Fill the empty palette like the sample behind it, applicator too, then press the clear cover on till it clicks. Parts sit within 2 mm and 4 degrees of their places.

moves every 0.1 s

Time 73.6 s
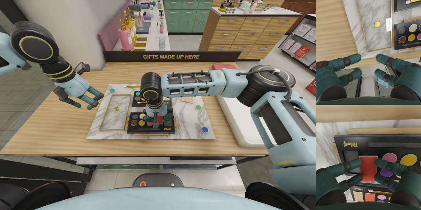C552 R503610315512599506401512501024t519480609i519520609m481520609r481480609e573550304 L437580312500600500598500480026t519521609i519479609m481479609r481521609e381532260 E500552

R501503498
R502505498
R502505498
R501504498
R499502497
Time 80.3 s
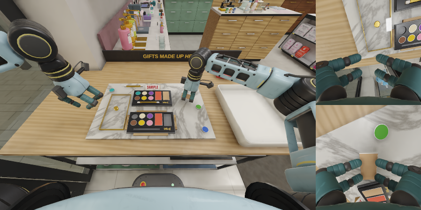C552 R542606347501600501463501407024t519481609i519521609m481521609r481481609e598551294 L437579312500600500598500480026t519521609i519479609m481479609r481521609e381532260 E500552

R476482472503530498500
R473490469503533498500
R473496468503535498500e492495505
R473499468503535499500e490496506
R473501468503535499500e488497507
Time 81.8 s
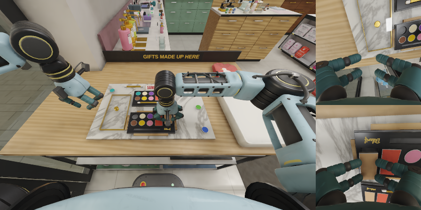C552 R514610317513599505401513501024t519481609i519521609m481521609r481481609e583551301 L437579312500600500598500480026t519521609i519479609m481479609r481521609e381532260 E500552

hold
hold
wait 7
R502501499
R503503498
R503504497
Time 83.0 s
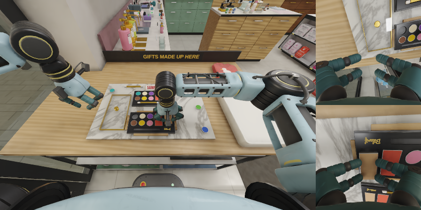C552 R515611316512599505401512501024t519481609i519521609m481521609r481481609e583551301 L437579312500600500598500480026t519521609i519479609m481479609r481521609e381532260 E500552

R502504497
R500503497
R499502497
R498501496500499501500
R499501497499500504500
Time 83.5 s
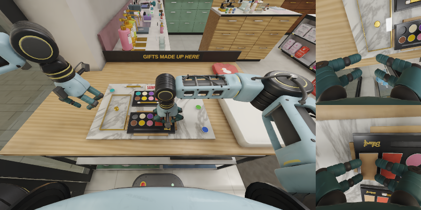C552 R514612315512599505401512500024t519481609i519521609m481521609r481481609e583552301 L437579312500600500598500480026t519521609i519479609m481479609r481521609e381532260 E500552

R500502498497500507500
R502503499496500510500
R502504499495500510500
hold
hold
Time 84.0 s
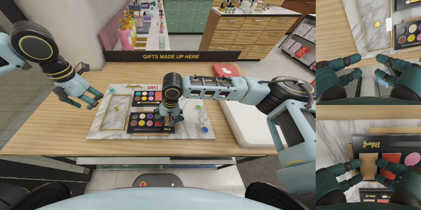C552 R514613315500600500400500500024t519481609i519521609m481521609r481481609e588555299 L437579312500600500598500480026t519521609i519479609m481479609r481521609e381532260 E500552

R501500499
hold
hold
R501499499t500502499i500496498m500496498r500503498 L500500504e502494504
R501498499t500501500i500499500m500499500r500501500 L500502511
R501497499t500498500i500502500m500502500r500498500 L499506524500501500500
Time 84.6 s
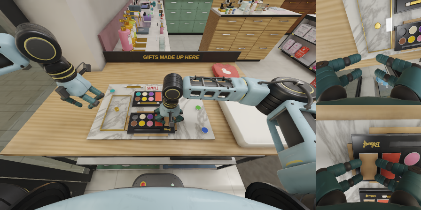C552 R514614315500600500400500500024t519481609i519521610m481521609r481481609e589555299 L436581315500600500598500480026t519521609i519479609m481479609r481521609e382532261 E500552

R501496499t500496500i500504500m500504500r500496500 L498510535500502500500
R501492499t500493501i500506501m500506501r500494501 L497514547
R502486499t500494502i500505502m500505502r500494502 L496517555501502501500
R507477499 L496520560501502501500e525495537
R514467498 L496522560e527499538
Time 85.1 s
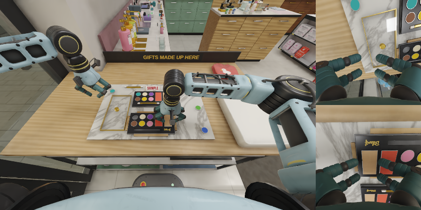C552 R515609315500600500400500500037t519474611i519526611m481526611r481474611e589554299 L435588336500600498597500477026t519521609i519479609m481479609r481521609e389529273 E500552

R526462498 L496525559502502500500e529502538
R537460497 L496528557502502500500
R546462496 L496533555
R551464496 L496537551
R552466495 L497540543502501500500
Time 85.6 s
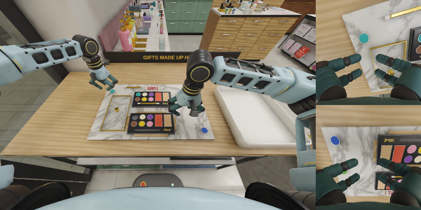C552 R531594314500600500400500500037t519473611i519527611m481527611r481474611e602548291 L433602359500600499597500475026t519521609i519479609m481479609r481521609e401534289 E500552

R552467495 L498539533
R548470495 L499532520
R543473496 L499523510
R533480497 L499513503
R523486498
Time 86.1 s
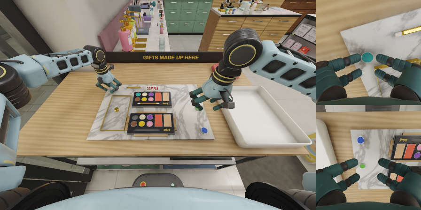C552 R549582313499600500400499500037t519473611i519527611m481527611r481474611e615545278 L432613367500600500597500474026t519521609i519479609m481479609r481521609e408542295 E500552

R512493498
hold
hold
R500499499
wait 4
R499500499
hold
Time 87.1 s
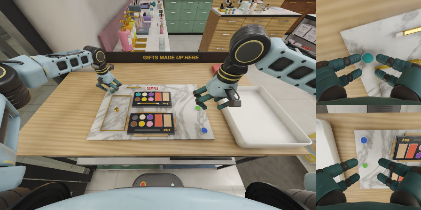C552 R551581313500600500400500500037t519473611i519527611m481527611r481474611e616545276 L432613367500600500597500474026t519521609i519479609m481479609r481521609e408542295 E500552

hold
hold
R500499499 L500504501t500495500i500505500m500505500r500495500
L500509502500501500500
L500513502t500495500i500505500m500505500r500495500
L500513501t500495500i500505500m500505500r500495500e507505505
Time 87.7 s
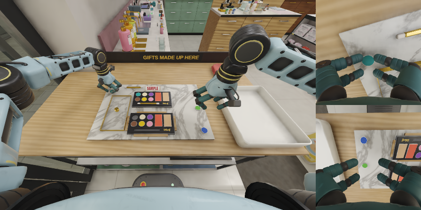C552 R551581313500600500400500500037t519473611i519527611m481527611r481474611e616545277 L432616368500600500596500474017t519517609i519483609m481483609r481517609e409543296 E500552

L500509500t500495500i500505500m500505500r500495500
Lt500495500i500505500m500505500r500495500
Lt500495500i500505500m500505500r500495500
Lt500495500i500505500m500505500r500495500
Lt500495500i500505500m500505500r500495500
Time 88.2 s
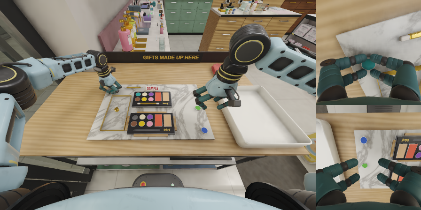C552 R551581313500600500400500500037t519473611i519527611m481527611r481474611e616545277 L432618368500600500596500473003t519509609i519490609m481490609r481510609e410543297 E500552

Lt500495500i500505500m500505500r500495500
Lt500500499i500501499m500501499r500499499
Lt500500499m500502498r500498498
L499498499
L500493499
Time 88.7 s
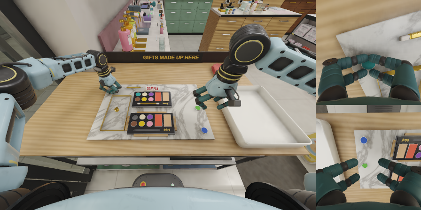C552 R551581313500600500400500500037t519473611i519527611m481527611r481474611e616545277 L432618368500600500596500473000t519507608i519492609m481491610r481509610e410543297 E500552

L502483496
L506473491500502500500
L514469482499505499500
L525472470499509499500
L533481461498512498500
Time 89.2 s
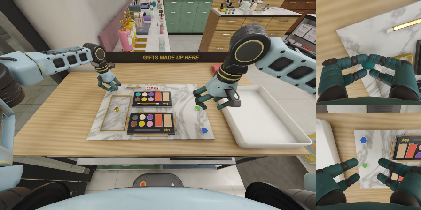C552 R551581313500600500400500500037t519473611i519527611m481527611r481474611e616545277 L436609363501600500595499469000t519507608i519492609m481491610r481509610e406538294 E500552

L538489455498514498500e488486488
L540495453498514497500e491488490
L541499452498514497500
L541501451498514497500
L541503451497515497500
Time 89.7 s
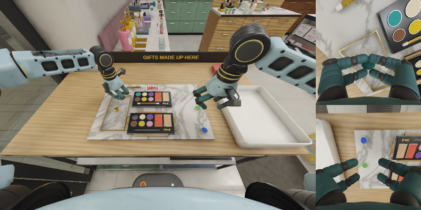C552 R551581313500600500400500500037t519473611i519527611m481527611r481474611e616545277 L452606344503600498587496451000t519507608i519492609m481491610r481509610e402533289 E500552

L541504451497515497500
L540506452497515497500
L538509455498514497500
L535511459498512497500e508499506
L528512467498510497500
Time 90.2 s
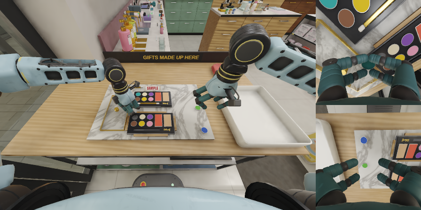C552 R551581313500600500400500500037t519473611i519527611m481527611r481474611e616545277 L469609325506600495575492434000t519507608i519492609m481491610r481509610e403533290 E500552

L519512477499507498500
L511509486
hold
hold
L500500499499500499500
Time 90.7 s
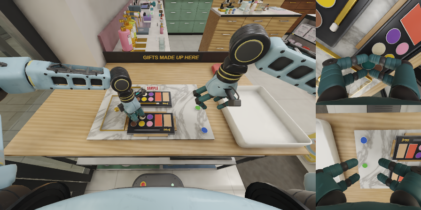C552 R551581313500600500400500500037t519473611i519527611m481527611r481474611e616545277 L474612319507600493570490430000t519507608i519492609m481491610r481509610e405533291 E500552

hold
hold
hold
hold
L499500500
L498502501
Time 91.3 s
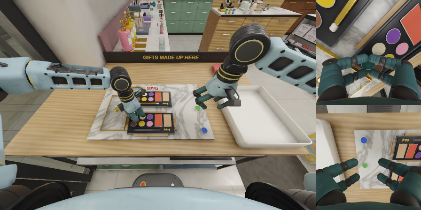C552 R551581313500600500400500500037t519473611i519527611m481527611r481474611e616545277 L474613319508599492570489430000t519507608i519492609m481491610r481509610e404534291 E500552

L497504502
L497505501
L498504500501500500500
L499504499502500501500
L499503499503500502500
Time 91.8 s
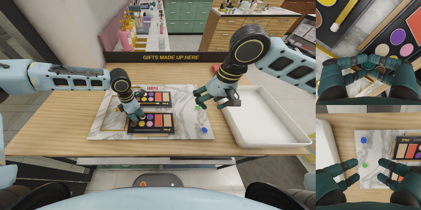C552 R551581313500600500400500500037t519473611i519527611m481527611r481474611e616545277 L473615320507600494570490430000t519507608i519492609m481491610r481509610e404534291 E500552

L500503499504501504500
L500502499505500505500
L500501499504500504500
hold
hold
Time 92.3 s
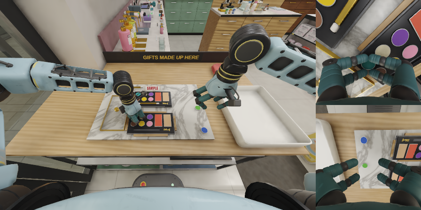C552 R551581313500600500400500500037t519473611i519527611m481527611r481474611e616545277 L473615320502600499571498429000t519507608i519492608m481491610r481509610e406533292 E500552

hold
Lt500501500i500499500m500501499r500499499
L500499499t500506500i500495500m500496499r500504499
L500497499t500511501i500490501m500491500r500509500
L500495499t500511501i500489501m500490500r500511500
L499491499m500492500r500508500
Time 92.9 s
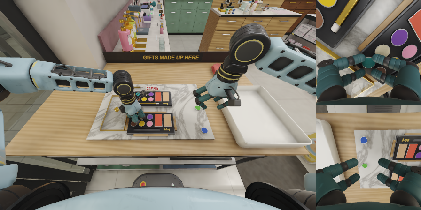C552 R551581313500600500400500500037t519473611i519527611m481527611r481474611e616545277 L473615320502600499571498429015t519516609i519485609m481484610r481516609e406533292 E500552

L499486501500501500500i500495500
L497481511500505500500
L495478525500510500500
L493481540501516501500e509498505
Re500497500 L491487549501521501500e515502510
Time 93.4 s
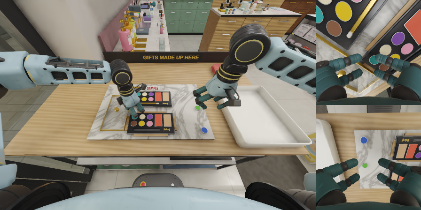C552 R551581313500600500400500500037t519473611i519527611m481527611r481474611e616545277 L472607327502600498564498423023t519520610i519480609m481480609r481520609e406532292 E500552

L491493555501523501500e518506513
L490497557501524500500e520509514
L490499557501524500500
L489501557502524500500
L489503557502524501500
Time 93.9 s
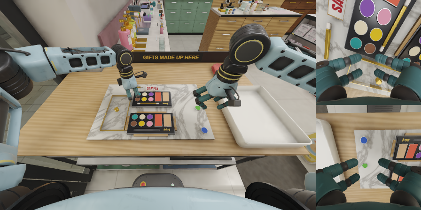C552 R551581313500600500400500500037t519473611i519527611m481527611r481474611e616544276 L468606351501600498534498406023t519520610i519480609m481480609r481520609e415535298 E500552

L489505557502523501500
L490508553502522501500
L492509547502519500500
L494511533502514500500
L496511521502509500500
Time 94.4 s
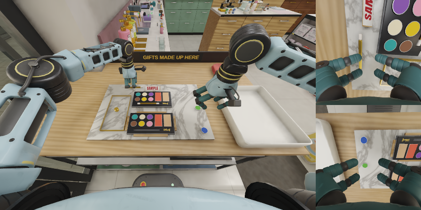C552 R551581313500600500400500500037t519473611i519527611m481527611r481474611e616544276 L464609372501600498504498400023t519520610i519480609m481480609r481520609e431545304 E500552

L498508509502505501500
hold
hold
L499500499
hold
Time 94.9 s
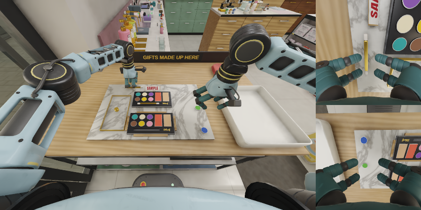C552 R551581313500600500400500500037t519473611i519527611m481527611r481474611e616544276 L464611375500600500500500400023t519520610i519480609m481480609r481520609e434547305 E500552

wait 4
L499499498
L498499497
hold
hold
hold
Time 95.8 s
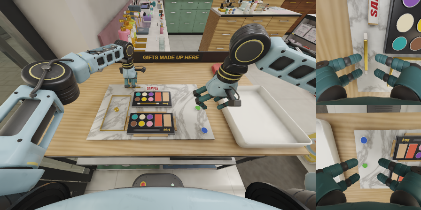C552 R551581313500600500400500500037t519473611i519527611m481527611r481474611e616544276 L463611375500600500500500400023t519520610i519480609m481480609r481520609e434547304 E500552

hold
L499506501500499500500t500495500i500505500m500505500r500495500
L499513503
L499517503500499499500t500495500i500505500m500505500r500495500
L499516502t500494500i500505500m500505500r500495500
L499511500t500495500i500505500m500505500r500495500
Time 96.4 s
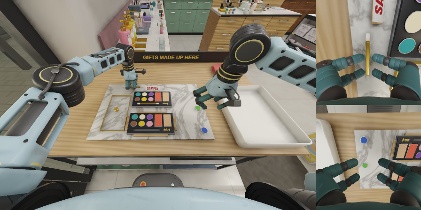C552 R551581313500600500400500500037t519473611i519527611m481527611r481474611e616544276 L463616376500600500501500400012t519514610i519485609m481485609r481515609e436550305 E500552

L499506499t500495500i500505500m500505500r500495500
Lt500494500i500505500m500505500r500495500
Lt500495500i500505500m500505500r500495500
Lt500495500i500505500m500505500r500495500
Lt500500499i500505500m500500499r500495500
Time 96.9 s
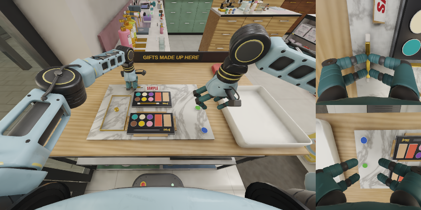C552 R551581313500600500400500500037t519473611i519527611m481527611r481474611e616544276 L463617377501600500501500400000t519507610i519491610m481492610r481508609e437551305 E500552

Lt500498498i500502498m500502498r500499499
L499501498t500497496i500504495m500504496r500497496
Lt500496497i500504496r500498496
hold
L499498498i500504497m500504498r500497498
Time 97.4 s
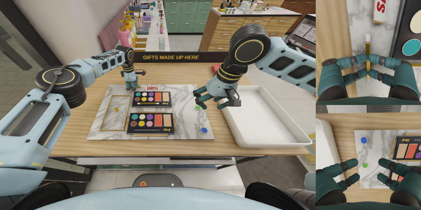C552 R551581313500600500400500500037t519473611i519527611m481527611r481474611e616544276 L463617377501600500501500400000t519507609i519491609m481492609r481507608e436551305 E500552

L499495498
L500490498
L500486498
L501480494e496486499
L503472487
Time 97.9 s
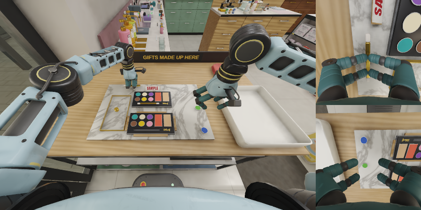C552 R551581313500600500400500500037t519473611i519527611m481527611r481474611e616544276 L463612376501600500501500400000t519507609i519491609m481491609r481507609e435549305 E500552

L507470475499499501500
L513474459497500501500
L517483447496500501500
L520490439495501500500e470481488
L520496437495500500500e475484489
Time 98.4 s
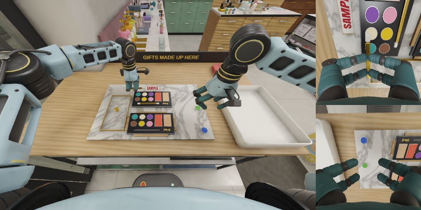C552 R551581313500600500400500500037t519473611i519527611m481527611r481474611e616544276 L470604358499600497501497400000t519507609i519491609m481492609r481507609e423538301 E500552

L521499437495500500500e481486490
L521501437495500501500
L521502437495501501500
L520503437495501501500
L521505438495501500500
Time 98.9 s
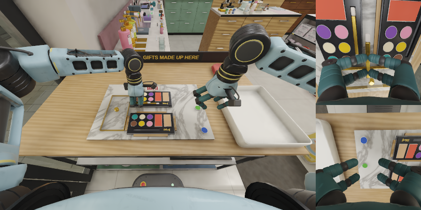C552 R551581313500600500400500500037t519473611i519527611m481527611r481474611e616544276 L478605332498600492500492400000t519507609i519491609m481492609r481507609e416533297 E500552

L521506438495500500500e498496498
L521508438495500500500e503495500
L520509441496500501500
L518511446496500501500
L514511457
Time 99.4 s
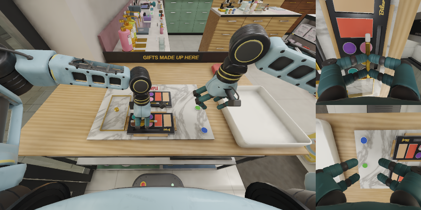C552 R551581313500600500400500500037t519473611i519527611m481527611r481474611e616544277 L486609308496599487500487401000t519507609i519491609m481492609r481507609e417532297 E500552

L510511470497500500500
L505509483
hold
hold
hold
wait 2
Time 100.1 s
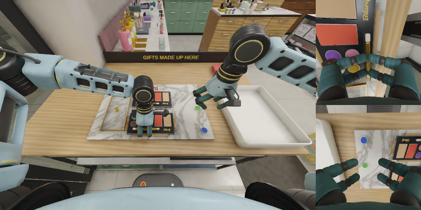C552 R551581313500600500400500500037t519473611i519527611m481527611r481474611e616544277 L488611302496599484500484401000t519507609i519491609m481492609r481507609e419533299 E500552

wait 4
L500500499
hold
hold
L499501500
L498503501500501499500
L497505501
L497506501
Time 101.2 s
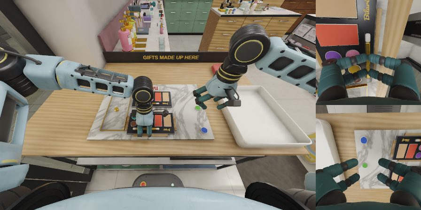C552 R551581313500600500400500500037t519473611i519527611m481527611r481474611e616544277 L488613302497599484499484401000t519507609i519491609m481492609r481507609e418534299 E500552

L498505500
L500504500501500500500
L502502501502500500500
L502502501504500500500
L501501500506500499500
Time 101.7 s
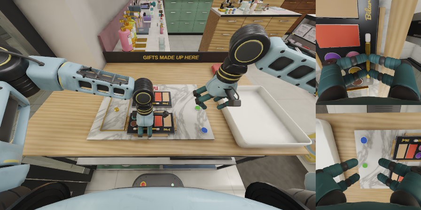C552 R551581313500600500400500500037t519473611i519527611m481527611r481474611e616544277 L489614303497599487499487401000t519507609i519491609m481491609r481507609e419534299 E500552

L500502499508500498500t500497499m500504497r500498499
L499503498510500497500e497491496
L499503498509500497500
L499502498506500498500
hold
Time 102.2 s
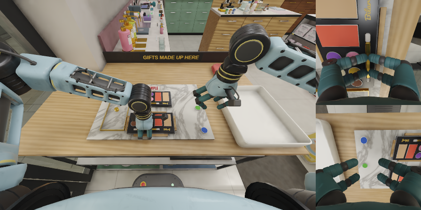C552 R551581313500600500400500500037t519473611i519527611m481527611r481474611e616544277 L489615303500600498499498400000t519507610i519491609m481492609r481507609e418531298 E500552

hold
hold
Lt500498498i500503498m500502498r500498498
L499500499t500499500i500501500m500501500r500499500
L499498499t500502500i500498500m500498500r500502500
L499496499t500504500i500496500m500496500r500504500
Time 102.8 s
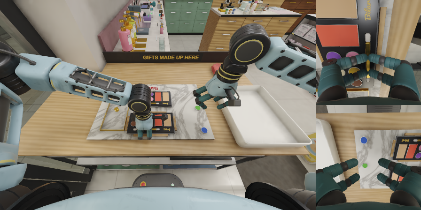C552 R551581313500600500400500500037t519473611i519527611m481527611r481474611e616544277 L489615303500600498499498400000t519507610i519491609m481492609r481508609e418531298 E500552

L499491499t500510500i500491500m500491500r500509500
L497486500t500516499i500485500m500485500r500515500
L488480506i500488500m500488500
L476477513r500509500
L461480522
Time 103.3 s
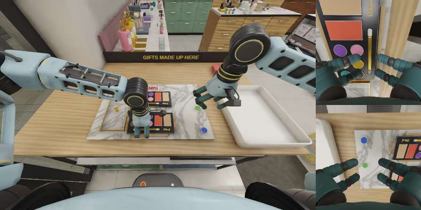C552 R551581313500600500400500500037t519473611i519527611m481527611r481474611e615544277 L485609305500600498499498400030t519523609i519477609m481478609r481522609e413529295 E500552

L449486528501500500500
L442494532m500499500
L440498533e464508474
L440501534501500501500
L441503533
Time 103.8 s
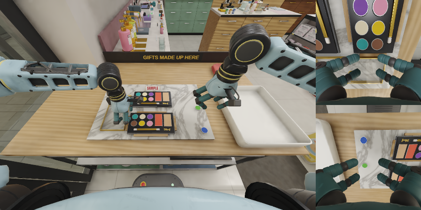C552 R551581313500600500400500500037t519473611i519527611m481527611r481474611e616544277 L463606318501600499499499400032t519524609i519476609m481476609r481524609e397532284 E500552

L445507531
L452510526
L465512519501501501500
L478511512
L489508505
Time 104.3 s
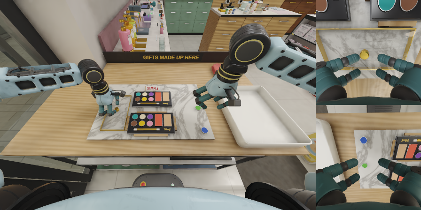C552 R551581313500600500400500500037t519473611i519527611m481527611r481474611e616544276 L445610329501600500498500400032t519524609i519476609m481476609r481524609e390537278 E500552

hold
hold
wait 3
L501499499
hold
L501499499
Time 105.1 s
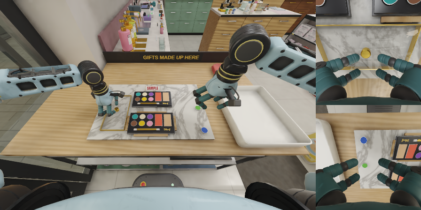C552 R551581313500600500400500500037t519473611i519527611m481527611r481474611e616544277 L444611329500600500498500400032t519524609i519476609m481476609r481524609e389537278 E500552

hold
hold
L500504502500499501500t500495500i500505500m500505500r500495500
L499509504500498501500
L499513504t500495500i500505500m500505500r500495500
L499513502t500495500i500505500m500505500r500495500e503501504
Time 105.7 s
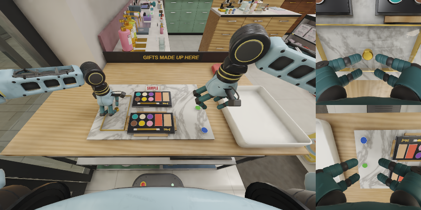C552 R551581313500600500400500500037t519473611i519527611m481527611r481474611e616544277 L444613331500600500500500400023t519520609i519480609m481480609r481520609e390538279 E500552

L500509500t500495500i500505500m500505500r500495500
Lt500495500i500505500m500505500r500495500
L500502499t500501500i500499500m500505500r500495500
Lm500505501r500495500
Lm500505501r500495500
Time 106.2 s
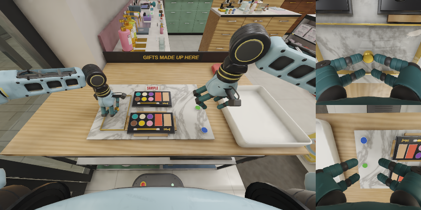C552 R551581313500600500400500500037t519473611i519527611m481527611r481474611e616544277 L444615331500600500500500400020t519518609i519482609m481487609r481513609e391538280 E500552

Li500501500m500505500r500495500
Lm500505500r500495500
Lm500505500r500495500
Li500501500m500501500r500499500
Lt500496498i500505497m500504496r500496496
Lt500493496i500510494m500508493r500492493
Lt500491494i500513491m500511490r500489490
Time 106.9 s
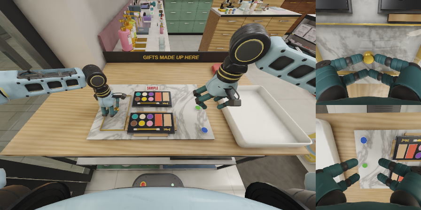C552 R551581313500600500400500500037t519473611i519527611m481527611r481474611e616544277 L444615331500600500500500400017t519517608i519484608m481494608r481506608e391538280 E500552

Lm500509492r500491492
Lt500492495i500512492m500510492r500490492
L500495499
L500489499
L500484499
L501483499
